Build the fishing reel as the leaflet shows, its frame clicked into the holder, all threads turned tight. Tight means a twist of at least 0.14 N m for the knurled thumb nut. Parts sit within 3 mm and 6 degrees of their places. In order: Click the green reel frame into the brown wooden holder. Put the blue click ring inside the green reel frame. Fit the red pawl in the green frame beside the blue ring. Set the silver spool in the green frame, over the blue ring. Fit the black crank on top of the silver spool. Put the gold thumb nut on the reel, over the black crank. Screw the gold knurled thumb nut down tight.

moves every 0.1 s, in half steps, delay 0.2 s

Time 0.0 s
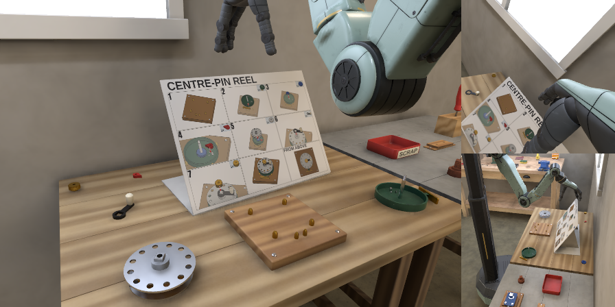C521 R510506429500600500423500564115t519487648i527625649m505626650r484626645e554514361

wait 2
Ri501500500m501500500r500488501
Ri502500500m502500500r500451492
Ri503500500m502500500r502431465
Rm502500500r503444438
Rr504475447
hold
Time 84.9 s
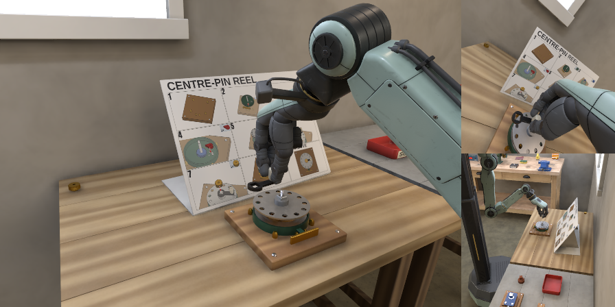C521 R526557378499600506475494597006t520543649i531568650m508569651r487551568e591545295

R526516519501504498500
R512510510
R503504503
hold
hold
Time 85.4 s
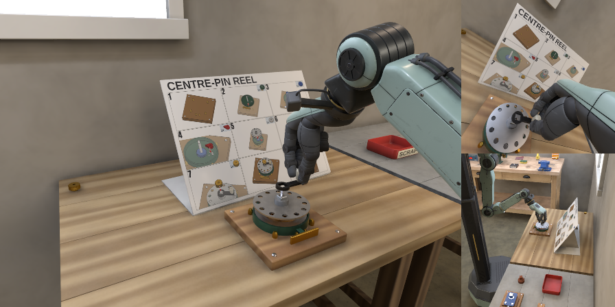C521 R537561385500600507481494598006t520543649i531568650m508569651r487551568e592545290

hold
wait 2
R500508500
R500514500500500497500
R500518500
R499518502
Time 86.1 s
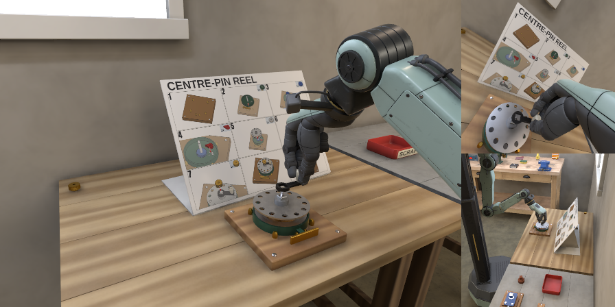C521 R537562385500600507481493598006t520543649i531568650m508569651r487551568e592544290

R499516502
R500512500
hold
R500502500
hold
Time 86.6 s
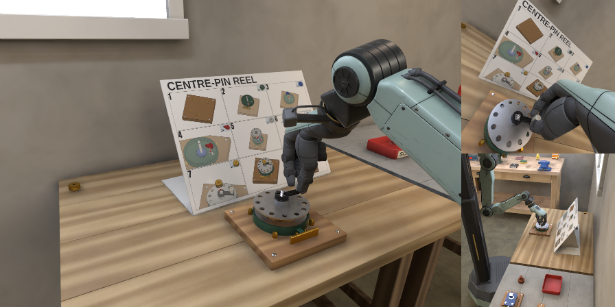C521 R537566385502600507481494598006t520543649i531568650m508569651r487551568e593544289

hold
R500500500498500499500t501507498i499497499m499495498
Rt500502499i500499499m500498499
Rt500499500i500501500m500501500
hold
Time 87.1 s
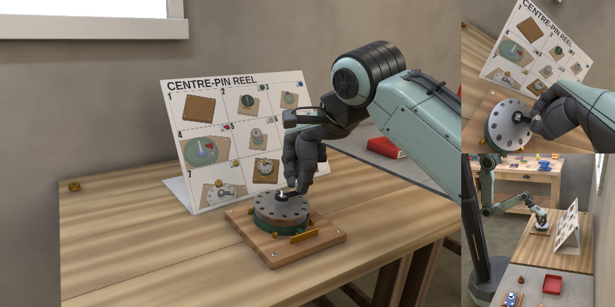C521 R537566385502600506481495598007t520542649i531569650m508569651r487551568e593544289

Ri500501500m500501500
Rt500499500i500501500m500501500
Rt500497500i500503500m500503500
Rt500493500i500508500m500508500r500499503
Rt500493500i500509500m500509499r500498507
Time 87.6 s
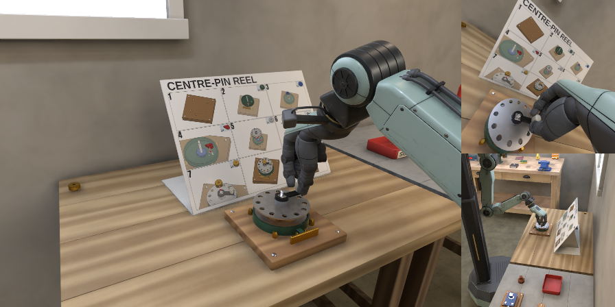C521 R537566385502600506481495598011t520541649i531571650m508571651r487551568e593544289

Ri500505500m500506499r500497508
Rm500502499r500499507
Rr500500505
R500498500m500499500r500500503
R500490500
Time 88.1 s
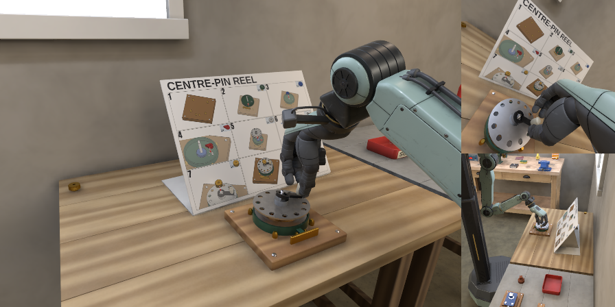C521 R537566385502600506481494598026t520534649i531579650m508579649r487549577e593544289

R500482500
R500482500
R500488500
R500494500
hold
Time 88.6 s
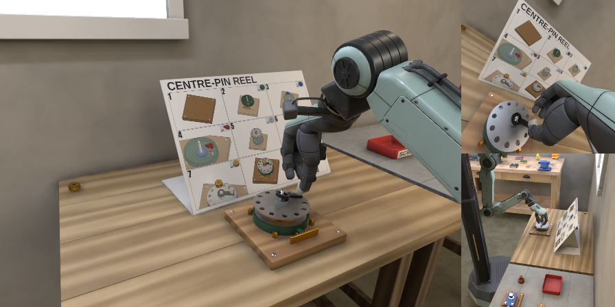C521 R537563385502600506481494598026t520534649i531579650m508579650r487548579e592545290

hold
hold
R477492502t500497499i500503500m500503500
R452482504500498500500t500495499i500505500m500505500
R424474504500494500500t500496500
R403470498500488500500
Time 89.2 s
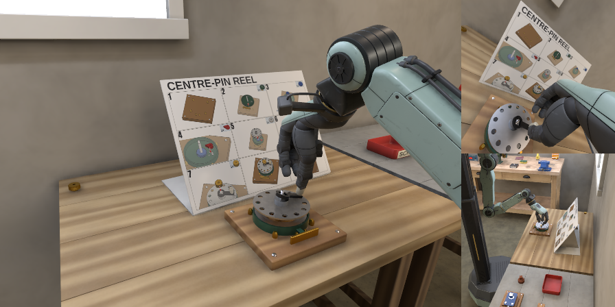C521 R532561385502600506481494598031t520531648i531582650m508581650r487548579e590545294

R394468490499484502500
R392470483499480502500
R394474480499478502500
R393476481499478502500
R392478486497478503500
